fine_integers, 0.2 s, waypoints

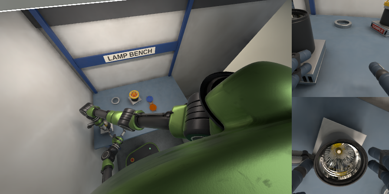R 483 166 110, 10 2 -100, 97 21 10, 89, tips 0 -53 145, 12 53 147, -12 53 147. L 410 83 54, 92 -22 -32, -25 -97 -3, 94, tips 0 56 146, 12 -55 147, -12 -55 147. Base. Camera 90 -32 953, 46 -26 -85, -49 -87 0
48280,16642,10990,19293,23972,1168,8900,0,-5335,14517,1152,5278,14652,-1151,5272,14666,41045,8286,5440,24411,-3372,17500,9373,0,5606,14552,1151,-5475,14681,-1152,-5480,14663,0,0,0

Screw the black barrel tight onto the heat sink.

48280,16642,10990,12755,28222,1226,8932,0,-5460,14509,1152,5267,14649,-1151,5297,14662,40947,8112,4840,24378,-3036,17008,9164,0,5624,14548,1152,-5468,14671,-1152,-4904,14665,-26,5,1
